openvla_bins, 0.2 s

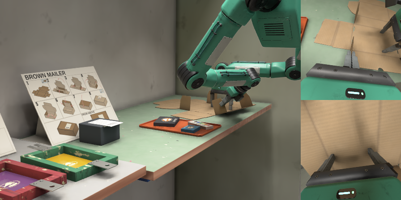R 392 36 2146, 1 98 18, -71 -12 70, 108. L 361 18 1939, -52 59 62, 71 -12 70, 2. Base. Camera 418, 0 -99 -17

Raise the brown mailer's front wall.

128 128 128 129 129 128 251 121 123 134 116 129 116 0 128 128 128
